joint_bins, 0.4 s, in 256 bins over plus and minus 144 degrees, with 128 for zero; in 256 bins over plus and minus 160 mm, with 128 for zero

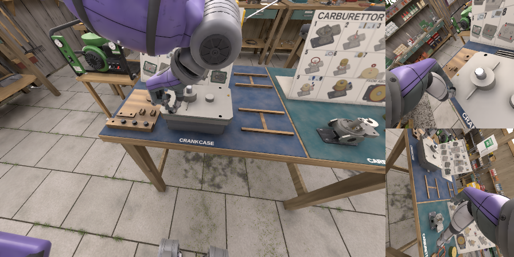R joints 80 138 -31 129 -47 46 137, 348 -385 242, 27 -32 -91, 76 65 0, 96, tips 15 -12 123, 21 106 124, 4 106 125, -13 107 122. L joints 154 20 -114 113 98 -105 156, 455 110 105, 1 5 -100, -31 -95 -5, 1, tips 16 -34 124, 16 -57 126, 6 -43 72, -10 -40 64. Torso joints 341. Base. Camera 186 10 352, 63 8 -77, 13 -99 0

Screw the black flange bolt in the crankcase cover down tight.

128 128 128 128 128 128 128 255 128 128 128 128 128 128 128 128 128 128 128 128 130 135 128 140 114 137 110 0 128 127 128 128 130 127 128 128 125 128 128 126 128 128 128 128
